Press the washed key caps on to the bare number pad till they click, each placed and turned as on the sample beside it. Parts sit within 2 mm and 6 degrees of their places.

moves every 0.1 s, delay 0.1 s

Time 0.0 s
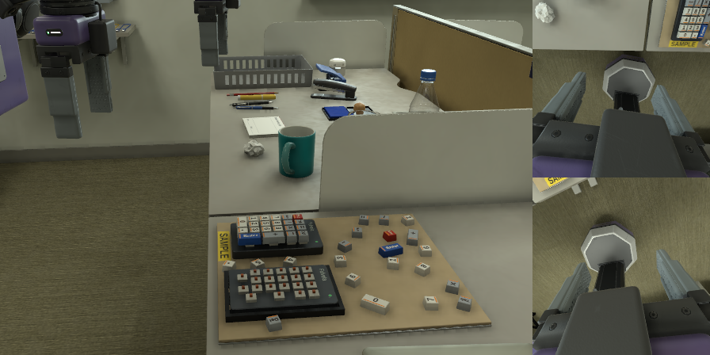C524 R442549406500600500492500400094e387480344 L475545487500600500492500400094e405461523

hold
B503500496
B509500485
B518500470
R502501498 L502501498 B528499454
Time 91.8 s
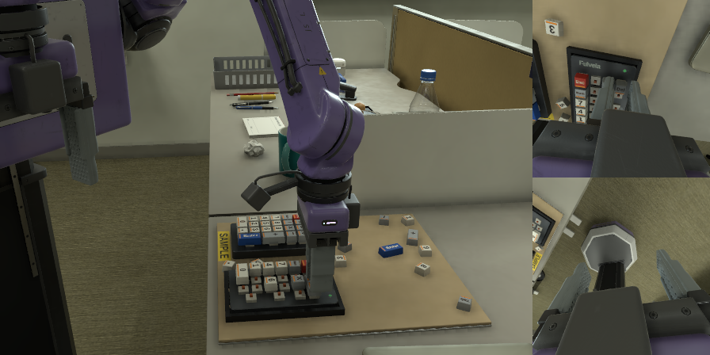C524 R447549352500600500443500418094e369480324 L516603397500600500510500400022e486484442

hold
L500500500500500500485
hold
hold
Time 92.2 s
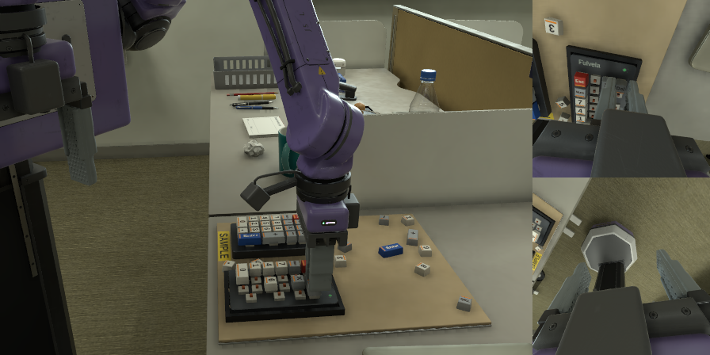C524 R447549351500600500443500418094e369480324 L516603396500600500510500400004e486484442

hold
L500501500
L501504501
L501506501
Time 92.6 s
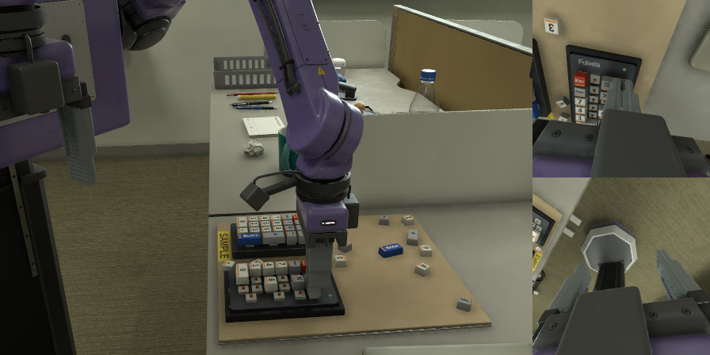C524 R447549351500600500443500418094e369480324 L515603396500600500510500400004e486484442

L500507500
L500507500
L500509500
L500510500
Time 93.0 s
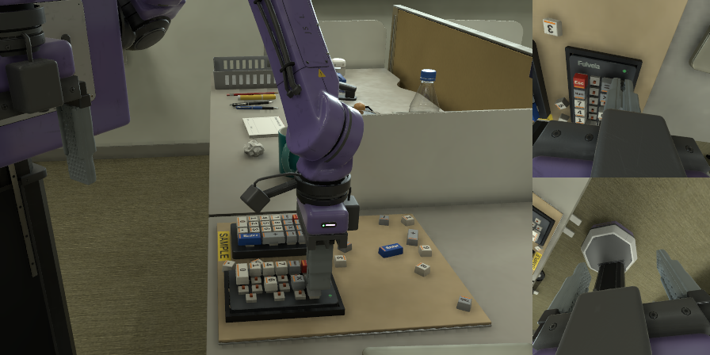C524 R447549352500600500443500418094e369480324 L516603396500600500510500400004e486484442

L500510500
hold
hold
L500501500500500500500
L501493502500500499500
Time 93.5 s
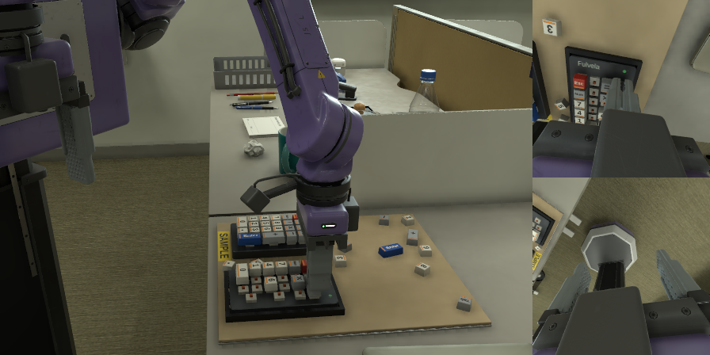C524 R447549352500600500443500418094e369480324 L516604396500600500510500400004e486485442

L507490512500501498500
L516489526500502497522
L527494545500504496500
L536500560500506496500
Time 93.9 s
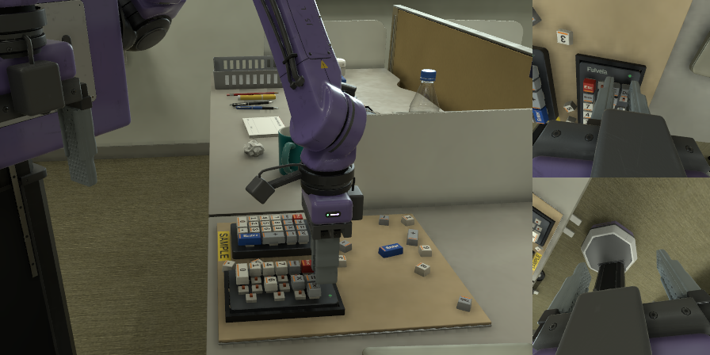C524 R447549351500600500443500418094e369480324 L520601403503600500508500400026e486481446

L544504569500507496500
L546507574501507497500e525499546
L546507575501507497500
L545507575501507496500
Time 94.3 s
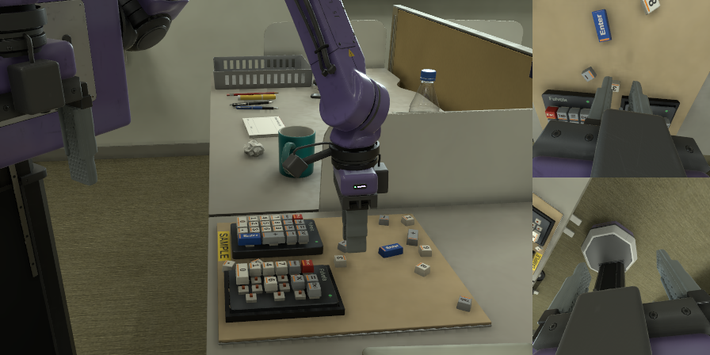C524 R447549351500600500443500418094e369480324 L535603426507600500500500400026e494480460

L544506572500507496500
L541506566500507496500
L534505555500506497500
L525505541
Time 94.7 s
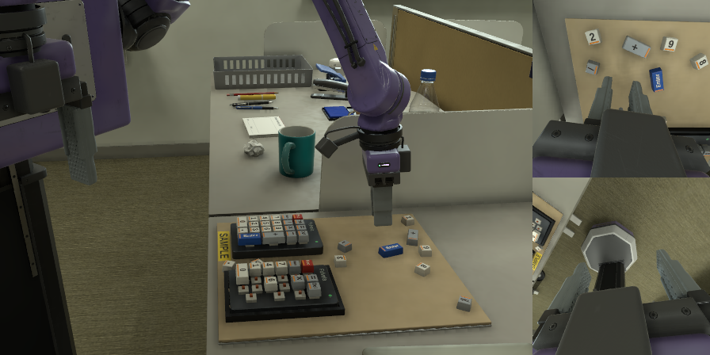C524 R447549352500600500443500418094e369480324 L549605449511599499491499400026e501483476

L515503524
L507501512501501499500
hold
hold
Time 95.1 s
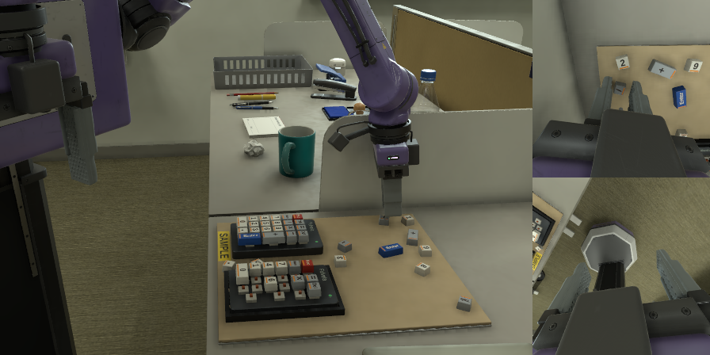C524 R447549351500600500443500418094e369480324 L553605455512599499490500401026e502484480

hold
hold
L499506499500499500500
L498512498500498500500
L498514498
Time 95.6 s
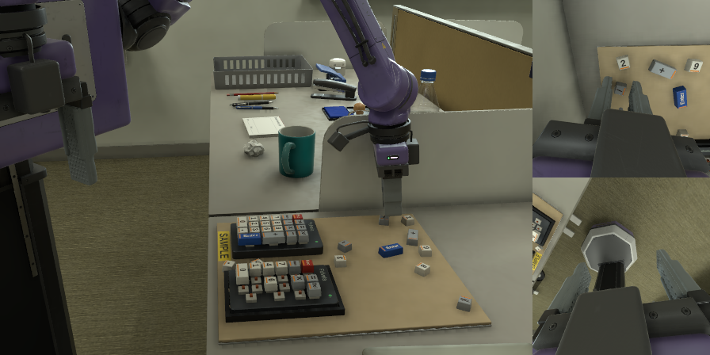C524 R447549352500600500443500418094e369480324 L553606455512599499490500401026e502485479

L499510499
L499505500
L499502500499500500497
L499501500499500500496
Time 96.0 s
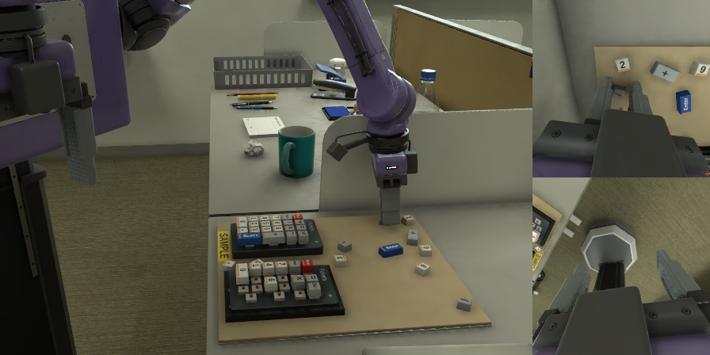C524 R447549351500600500443500418094e369480324 L553610455512599499491500400024e503486478

hold
L500500500500500500497
hold
L500499500500500500497
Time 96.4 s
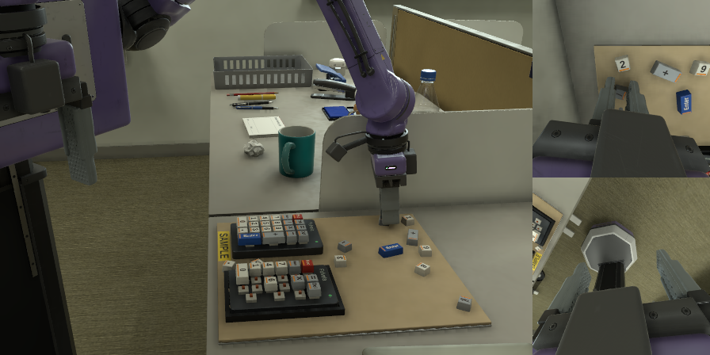C524 R447549351500600500443500418094e369480324 L553610455512599499491500400019e503486478

hold
L500500500500500500497
hold
hold
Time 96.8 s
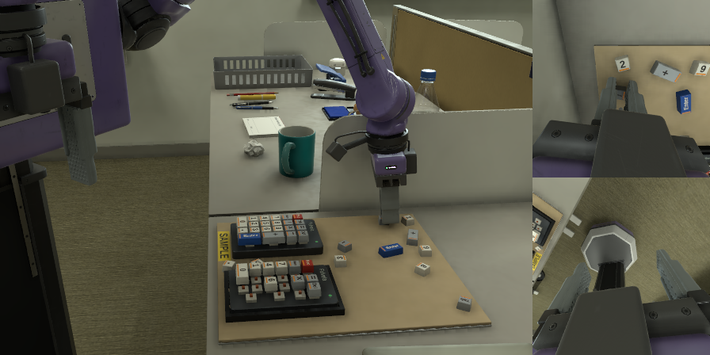C524 R447549351500600500443500418094e369480324 L553610455512599499491500400016e503486478

L500498500
L500488500
L499477499500501500500e491486509
L496471495500504499500e487481509
L491472490500508500500
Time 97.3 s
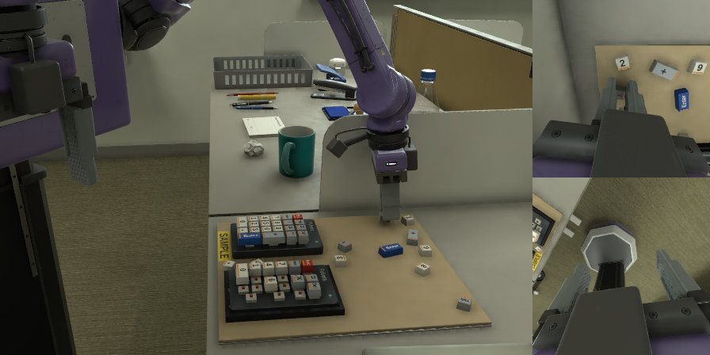C524 R447549351500600500443500418094e369480324 L553605454512599499491500400016e501483480

L483479480500515500500
L476486471501522500500
L468494461501529500500
L463498454500534500500
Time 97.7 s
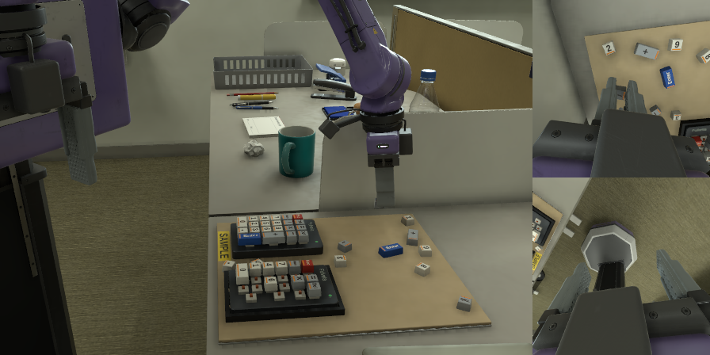C524 R447549352500600500443500418094e369480324 L547599448512599497473500404016e497478480

L458500449500538501500
L455500446500541501500e499500488
L454500444500542500500e500502486
L454500443500543500500
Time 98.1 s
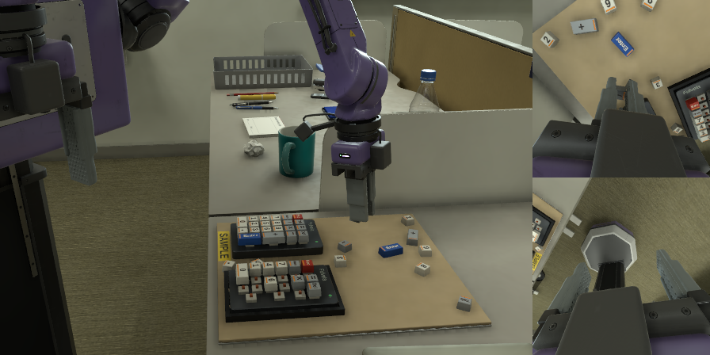C524 R447549351500600500443500418094e369480324 L533598431509599492434500424016e496477475

L455500445500542500500
L457500448500539501500
L461500454499535501500
L467500460499530501500
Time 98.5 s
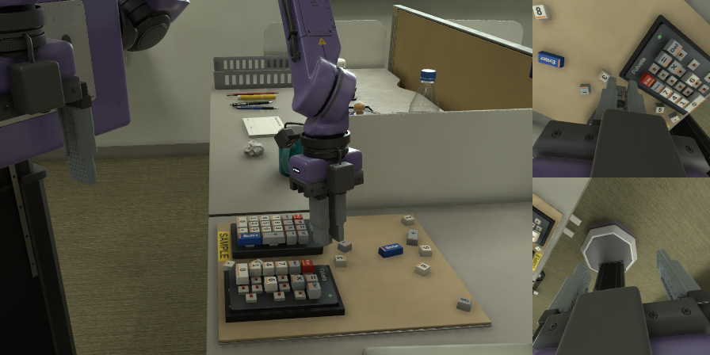C524 R447549351500600500443500418094e369480324 L518598413505599489407501463016e496479468

L475501470499523500500
L483502479500516500500
L490501488
hold
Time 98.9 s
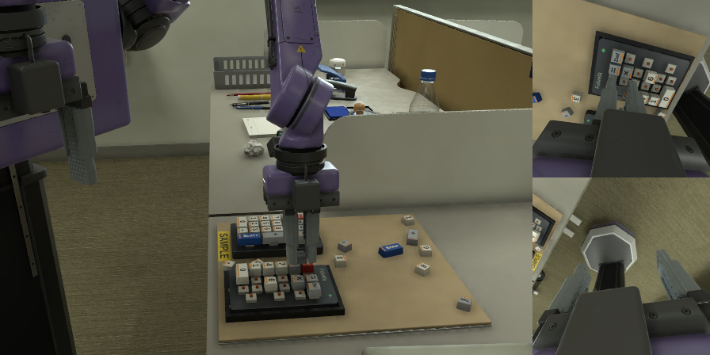C524 R447549351500600500443500418094e369480324 L509599403502599488401500488016e497481464

hold
hold
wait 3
L501500500
hold
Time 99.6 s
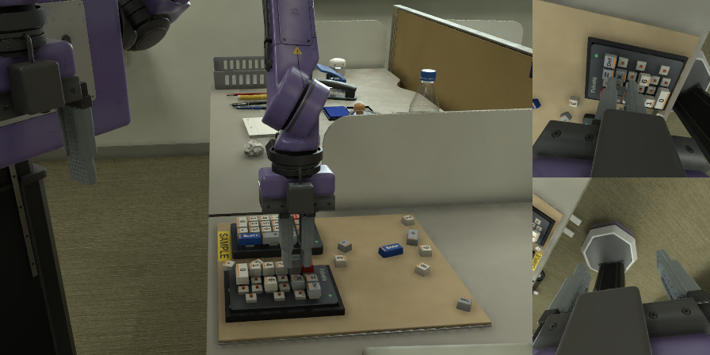C524 R447549351500600500443500418094e369480324 L508599402501599488401500490016e497481464

hold
hold
L500504501500501500500
L501508502
L501511502
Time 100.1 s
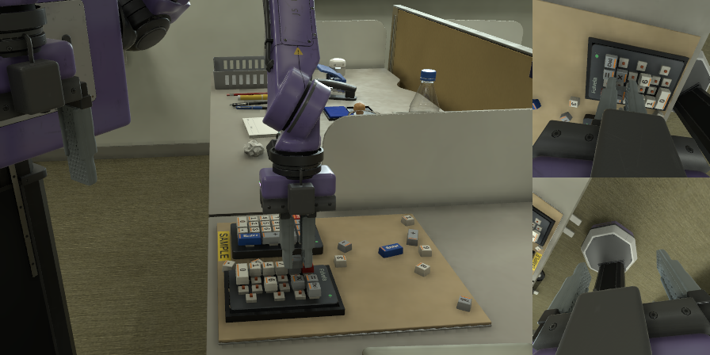C524 R447549351500600500443500418094e369480324 L509600403501599488400500490016e497482463

L501510501499501500500
L500508500
L499506500
L500503500500500500500
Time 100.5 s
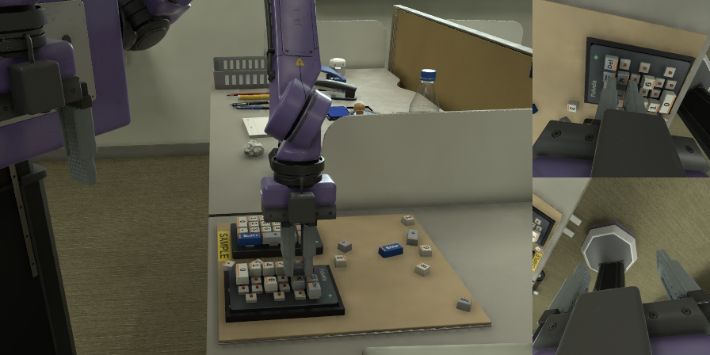C524 R447549351500600500443500418094e369480324 L509603403501599487400500491016e498483462

L500502500500500500506
hold
L500500501501500500500
L500499503507500501500e501503496
